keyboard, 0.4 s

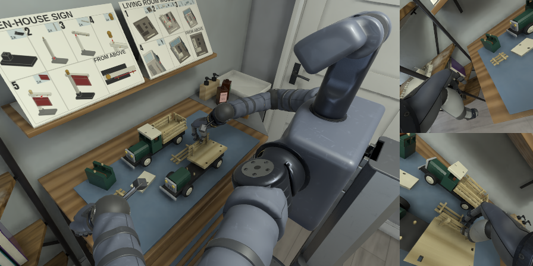R 29 685 793, 2 100 4, -76 -1 65, 0, tips 16 39 124, 26 53 126, 7 54 125, -10 43 56, -22 42 51. L -239 626 334, 0 100 0, 85 0 -52, 47, tips 15 -4 125, 15 -89 126, 6 -43 74, -10 -40 66, -21 -39 59. Base. Camera 820, 3 63 78, 100 -5 0

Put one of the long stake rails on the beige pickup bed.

R> r3 w1 L> x1
